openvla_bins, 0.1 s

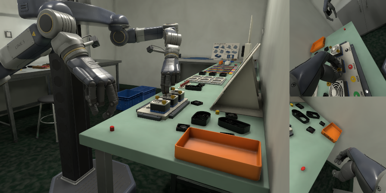R -110 36 510, -1 96 26, 88 13 -45, 24, tips 15 28 125, 24 66 126, 7 66 126, -10 40 66, -21 39 59. L 91 -26 865, 0 96 27, 20 -26 94, 7, tips 15 -36 124, 24 -58 125, 6 -58 125, -10 -43 56, -22 -42 51. Base. Camera 267, 0 -97 -26

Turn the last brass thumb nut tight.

128 128 128 128 128 128 64 128 128 128 128 128 128 128 128 128 128 128 128 128 128 128 128 128 127 127 157 137 0 128 128 128 128 128 128 128 128 128 128 128 128 128 128 128 128 128 128
